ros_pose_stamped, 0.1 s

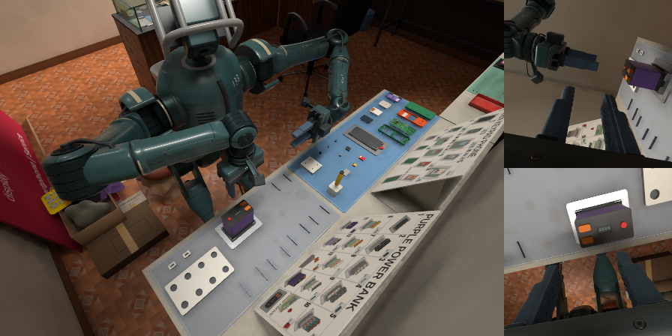R 363 -120 200, 0 0 -100, 1 -100 0, 60. L 348 104 214, 1 -100 0, 0 0 -100, 30. Base. Camera 669 -351 778, -46 40 -79, 66 75 0
right_pose: {position: {x: 0.3633, y: -0.1201, z: 0.1996}, orientation: {x: 1.000, y: 0.003, z: 0.000, w: 0.002}}
right_gripper: {position: 0.0602}
left_pose: {position: {x: 0.3483, y: 0.1036, z: 0.2143}, orientation: {x: -0.004, y: 0.709, z: -0.705, w: 0.002}}
left_gripper: {position: 0.0298}
base: {forward: 0.0000, left: 0.0000, turn_left: 0.000}

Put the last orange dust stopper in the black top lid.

finished: true
